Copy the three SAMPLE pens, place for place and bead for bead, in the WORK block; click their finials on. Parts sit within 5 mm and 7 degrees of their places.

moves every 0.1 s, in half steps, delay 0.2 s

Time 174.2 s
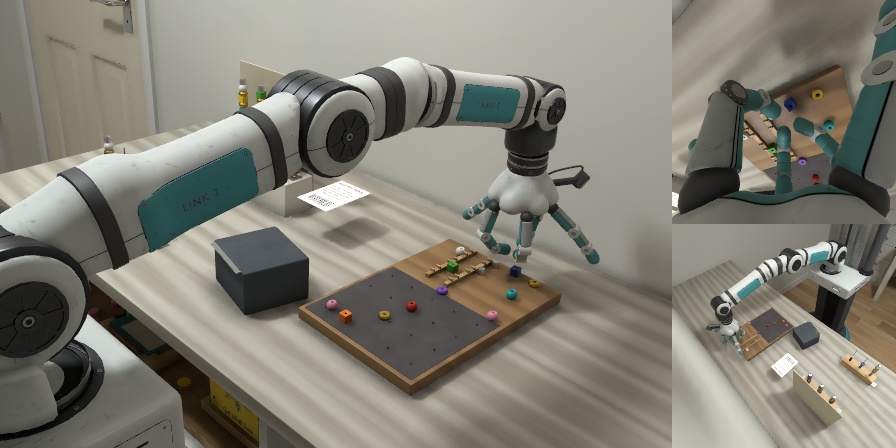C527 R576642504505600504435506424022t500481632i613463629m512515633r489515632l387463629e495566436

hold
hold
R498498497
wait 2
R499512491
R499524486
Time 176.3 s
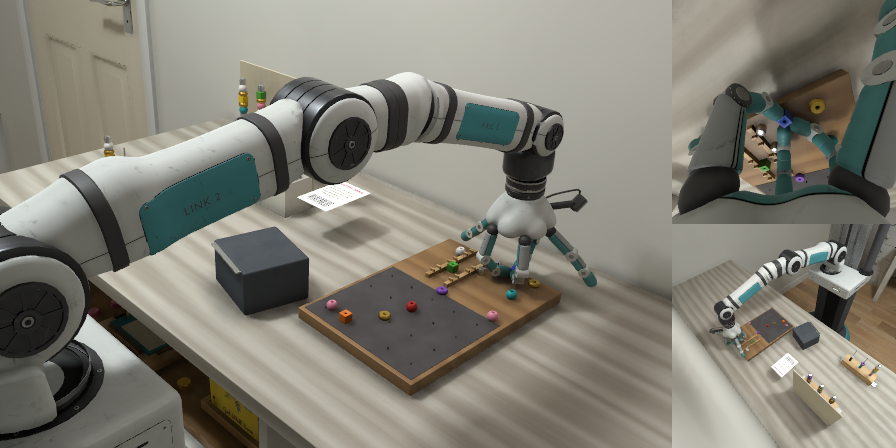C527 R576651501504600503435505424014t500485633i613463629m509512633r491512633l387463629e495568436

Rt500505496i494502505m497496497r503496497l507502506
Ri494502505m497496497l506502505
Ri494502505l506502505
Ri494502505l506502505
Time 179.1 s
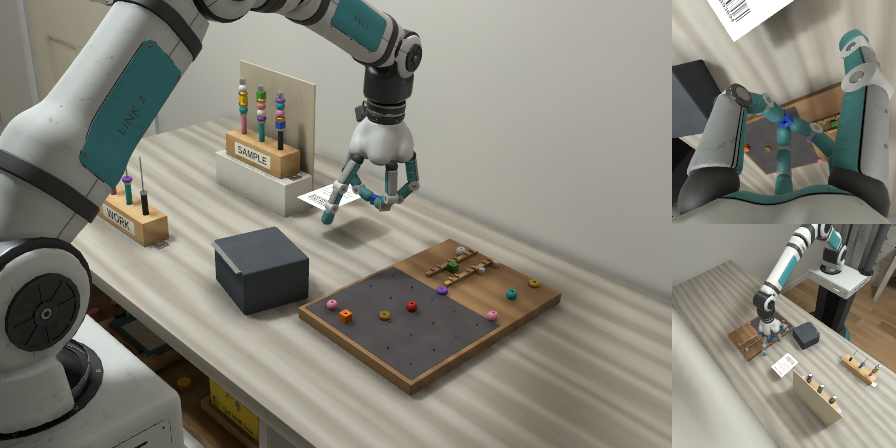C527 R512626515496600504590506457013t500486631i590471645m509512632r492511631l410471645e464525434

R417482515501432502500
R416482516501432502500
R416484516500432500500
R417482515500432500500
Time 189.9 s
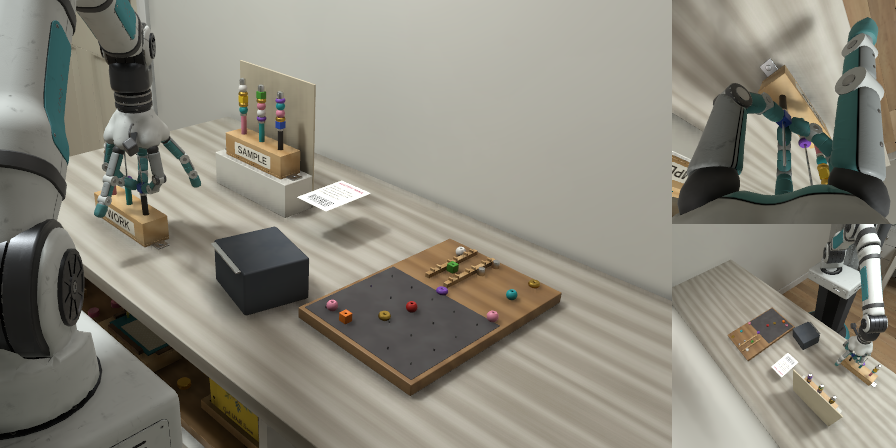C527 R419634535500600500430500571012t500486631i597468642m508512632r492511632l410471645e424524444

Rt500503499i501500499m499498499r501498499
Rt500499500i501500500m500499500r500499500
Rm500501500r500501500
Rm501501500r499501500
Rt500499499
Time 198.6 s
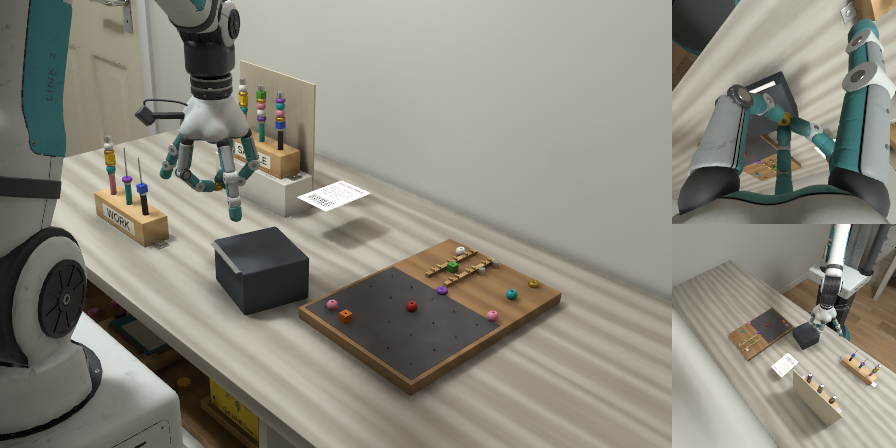C527 R451616506501600500574500567013t500487632i594469643m509512632r491512632l411471645e434506419

R407494577t500505496i499501500
R417498572501498502500
R428500564501498502500i498501501
R449502549i497501501
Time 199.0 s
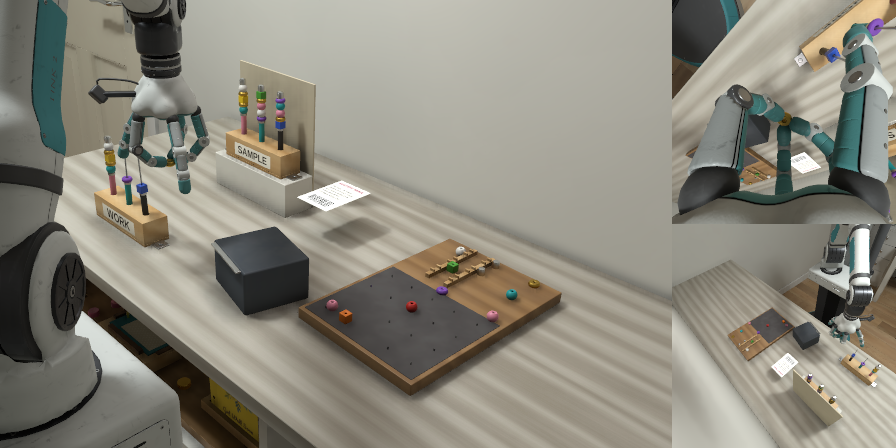C527 R428615526500600500572500569013t500487632i592470644m509512632r491512632l411471645e428513431

R466502532
R485500513
R496498501t500505497
hold
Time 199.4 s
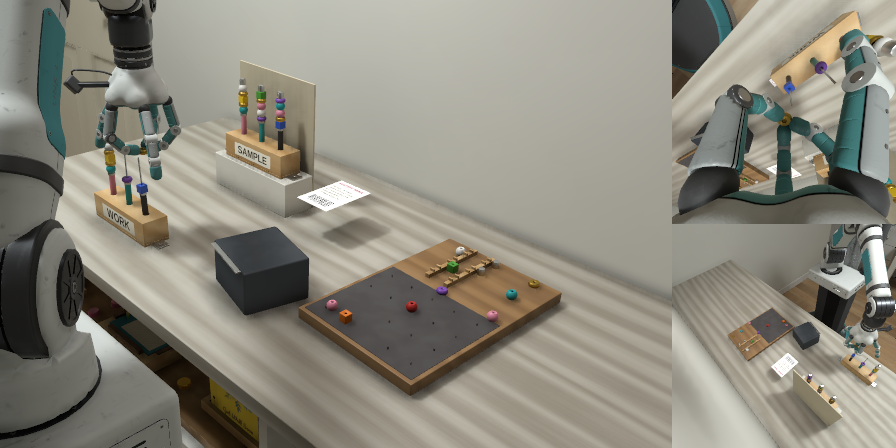C527 R420615534500600500572500569013t500487632i589471645m509512632r491512632l411471645e425518438

Rm497496496
hold
hold
Rm498496497r503497498
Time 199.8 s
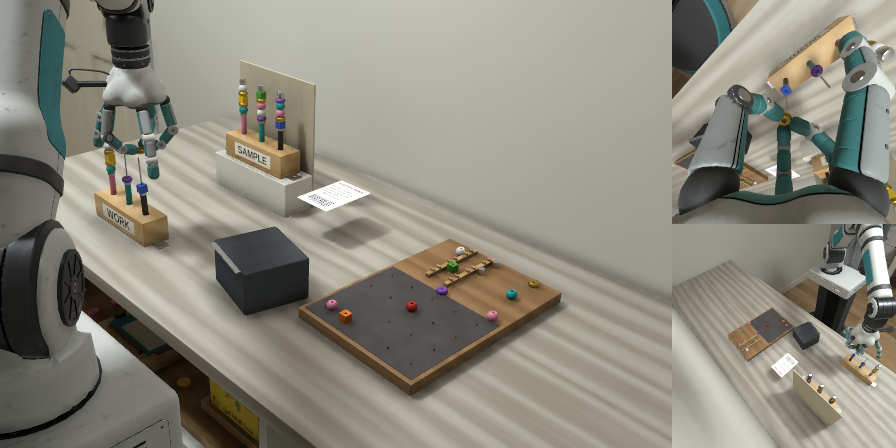C527 R420615534500600500572500569013t500487633i589472645m509512632r491512632l411471645e425518438

R502496496t500504496
hold
Rt500504497
hold
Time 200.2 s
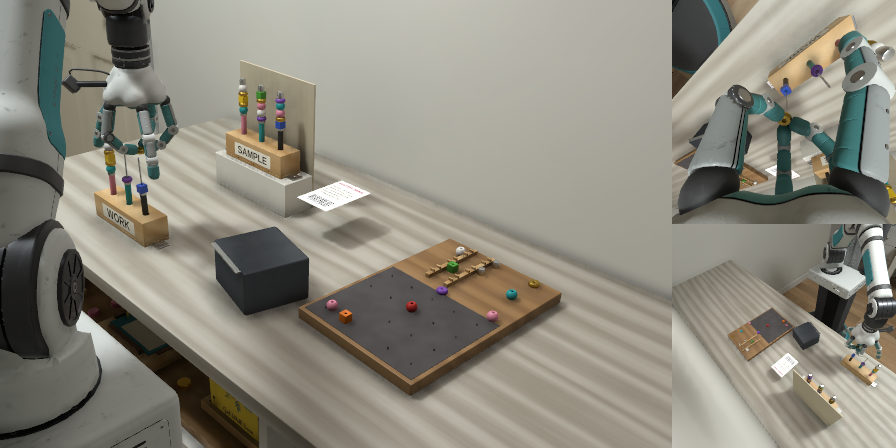C527 R420615534500600500572500569013t500487633i589472645m509512632r492512632l411471645e425518437

Rt500505497m497496497r502496497
R498500497
R494502499
R493504500r502497497
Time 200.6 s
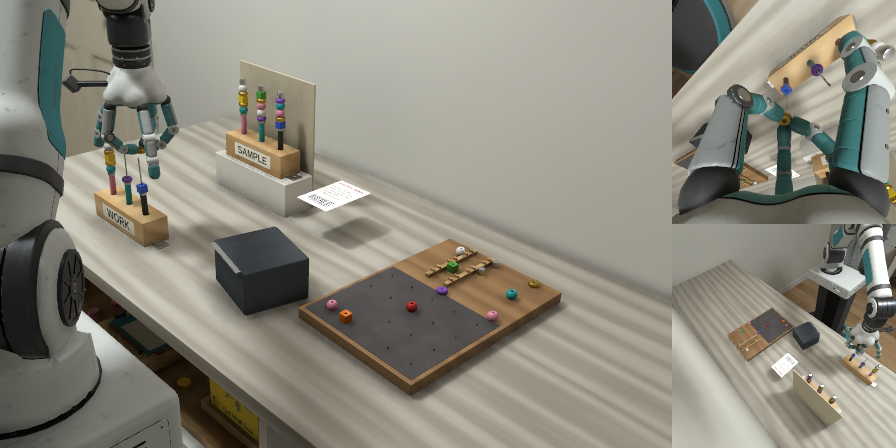C527 R420615534500600500572500569013t500487633i589472645m509512632r491512632l411471645e425518437

R494506502
R494506502t500504497
R494506499
R498508497
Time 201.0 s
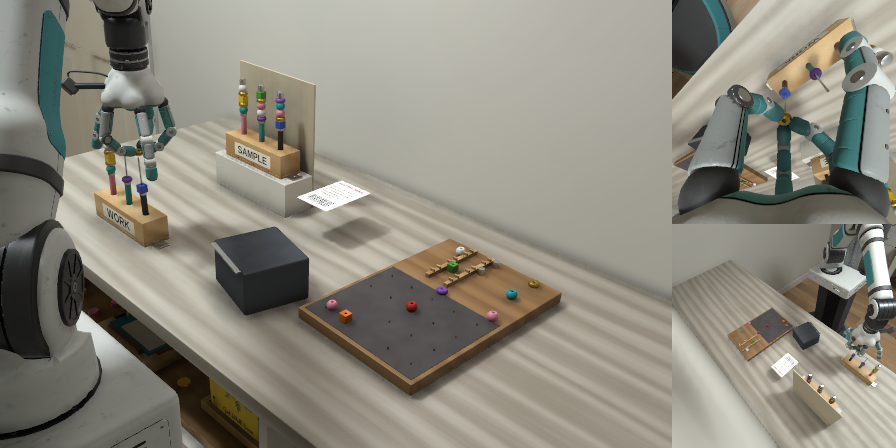C527 R418617535500600500572500569013t500487633i589472645m509512632r491512632l411471645e424519439

R500510497
hold
R500500497
hold
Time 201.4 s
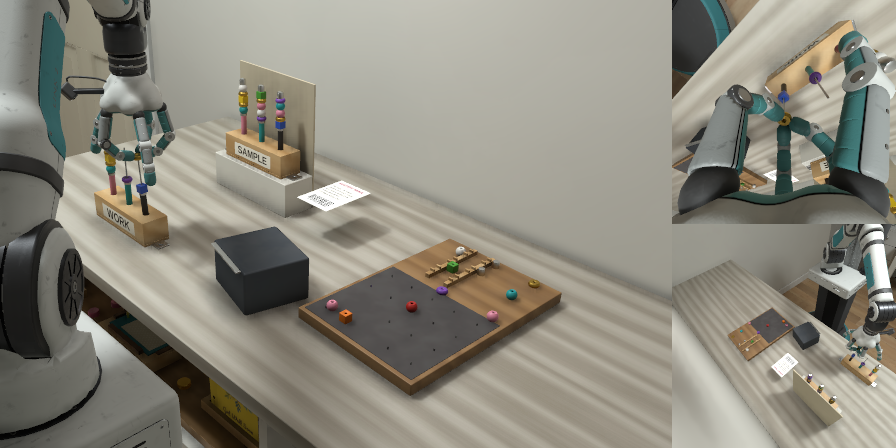C527 R418619535500600500572500569013t500487633i589472645m509512632r491512632l411471645e424520439

hold
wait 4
R500514497
R503532498
R505540496
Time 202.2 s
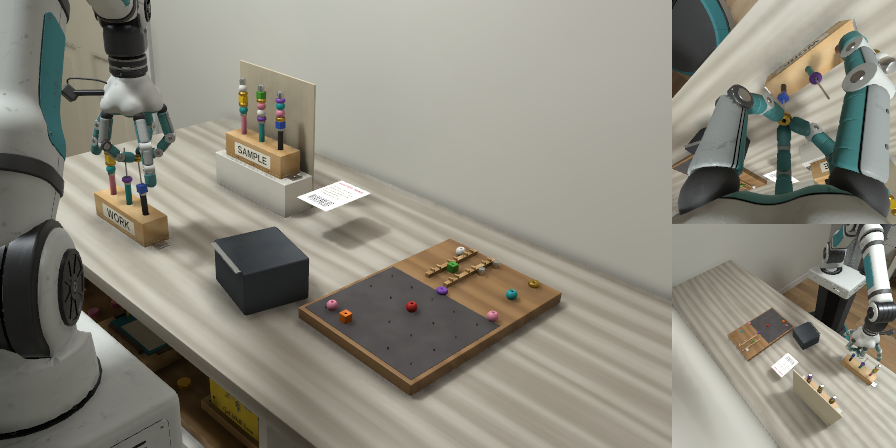C527 R418621535500600500572500569013t500487633i589472645m509512632r491512632l411471645e424520440

R503538498
R502528496
R500518497
R500506497
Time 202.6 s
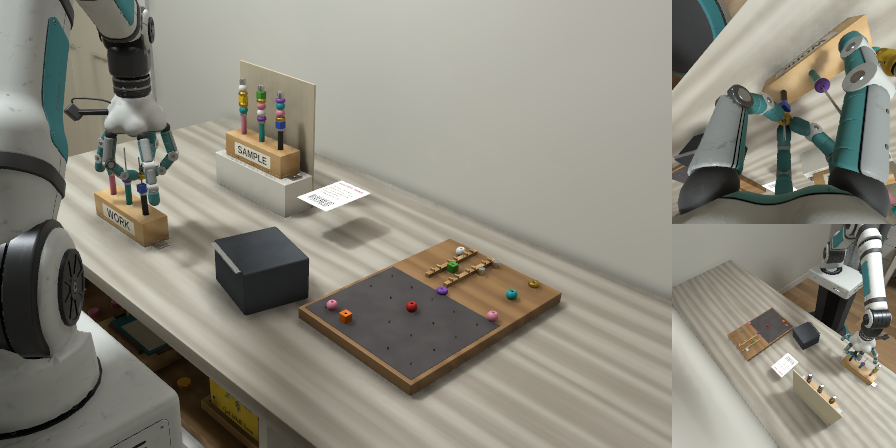C527 R419629535500600500572500569013t500487633i589472645m509512632r491512632l411471645e424522442

R500500497
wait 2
Rt500503498m498497498r502498499
Rt500501499m499499499r501499499
Rt500499500m500501500r500501500
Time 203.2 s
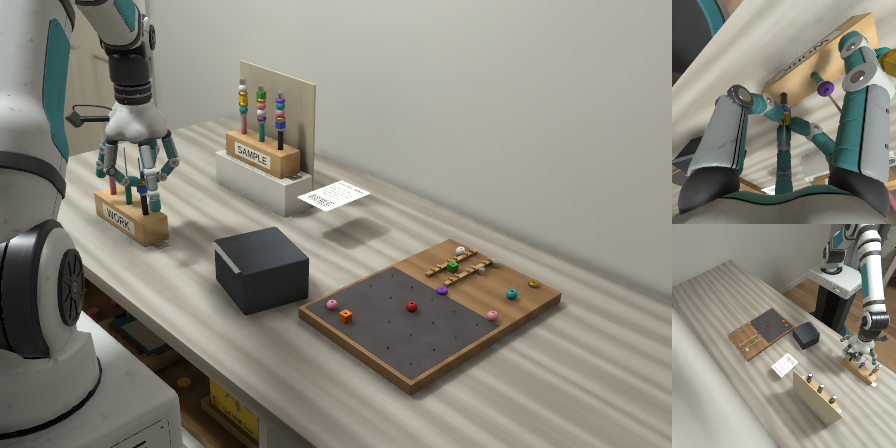C527 R419630535500600500572500569013t500487633i589472645m509512632r491512632l411471645e425523443

Rr499501500
Rt500499500m501501500
Rt500497500i503499499m502502500r498502500l497499499
Rt500495500i512496493m503503500r498503500l488496493
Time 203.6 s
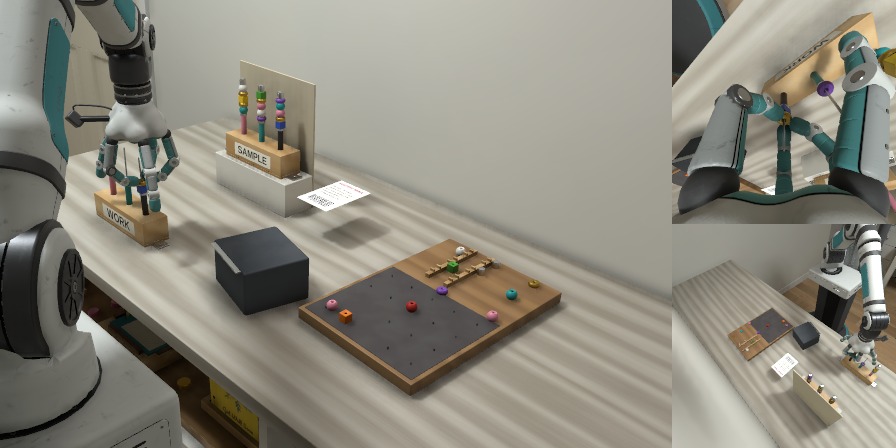C527 R419630535500600500572500569014t500486633i589472645m509513632r491513632l411471645e425523443

Ri513495492m502502500l487496492
Ri513496492l487496492
Ri511496492l489497492
Ri509497494l491497494
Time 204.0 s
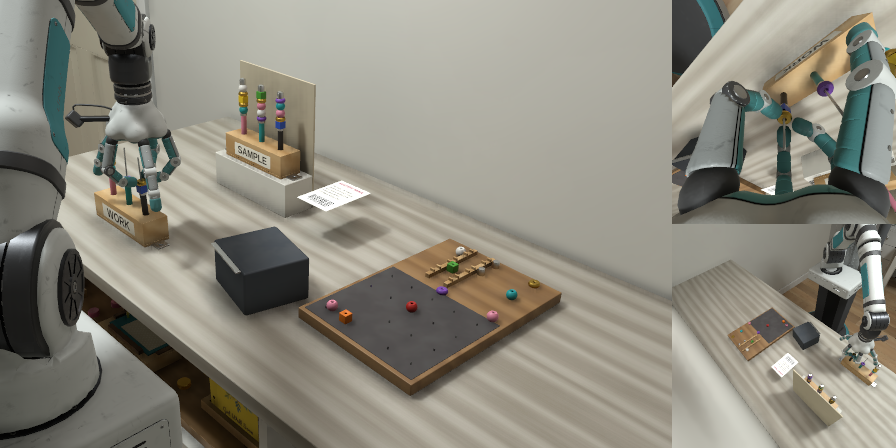C527 R419630535500600500572500569022t500481633i601467638m511515632r489515632l399467638e424523443

Ri507497494l492497494
Ri506498495
hold
Ri504499496
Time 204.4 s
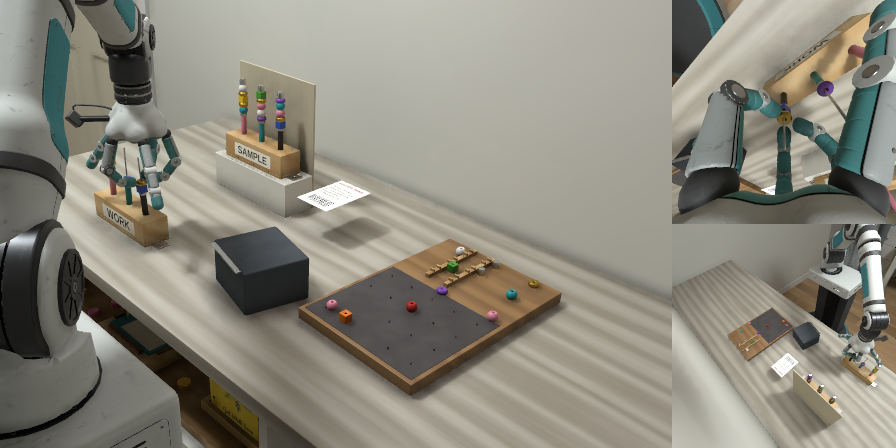C527 R419630535500600500572500569022t500481633i610464631m511515632r489516632l389464631e425523443

R500494497i503499497l499500499
R500480497
R498458497i503499497
R498432497
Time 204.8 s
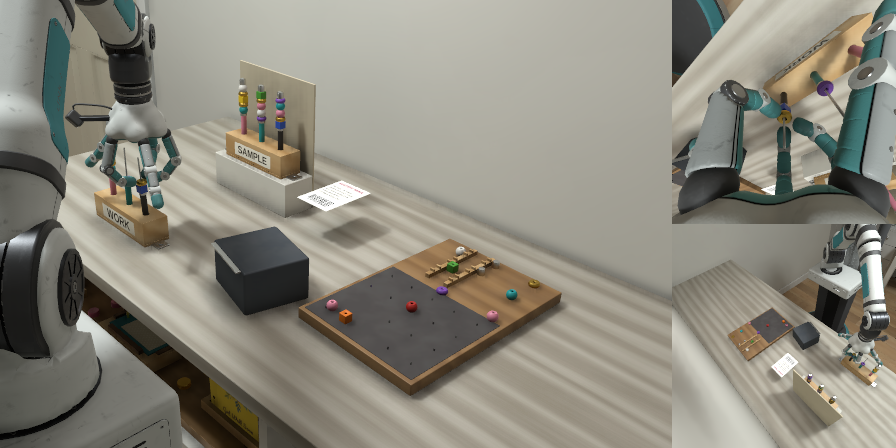C527 R419627535500600500572500569022t500481633i611464631m511515632r489516633l388463629e425522442

R506416491500498500500
R541434468500494500500
R576466445500492500500
R595492434500490500500
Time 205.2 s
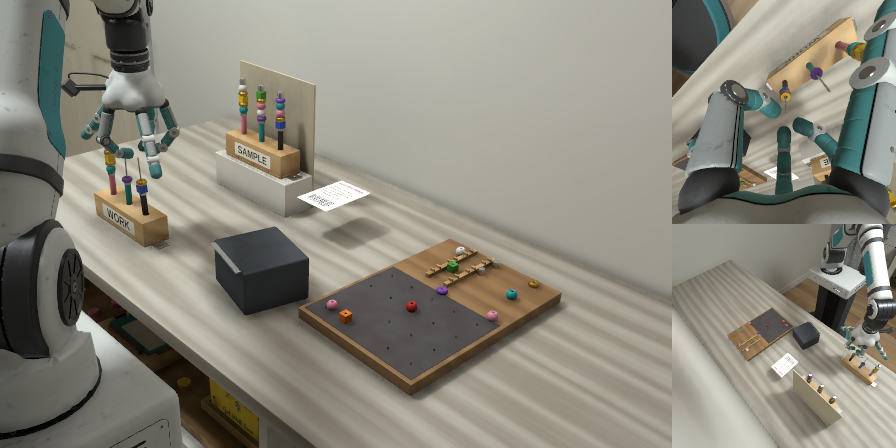C527 R422614532500600501570500571022t500481633i612463630m511515632r489516632l387463629e426516435

R601504432500488500500
R603508434499488498500
R604510435499490498500
R603512438499490498500
